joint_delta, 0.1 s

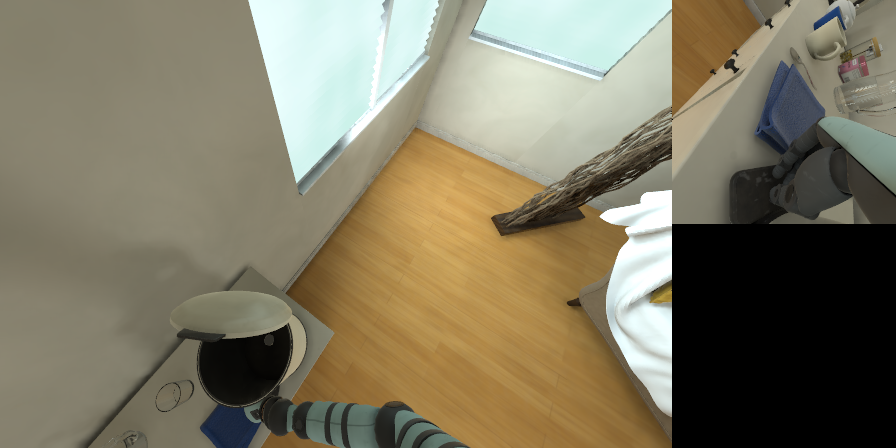R joints -40 0 64 2 -28 -44, 336 251 856, 37 -27 -89, 30 94 -16, 6, tips 15 38 125, 22 63 127, 5 56 125, -12 56 122, -30 57 109. Torso joints 573. Base. Camera 236 -51 1838, 25 -36 -90, -82 -57 0

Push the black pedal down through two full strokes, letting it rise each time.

R499487541503471498503t500500500i501506501m500500500r500500500l500501500 B500500500
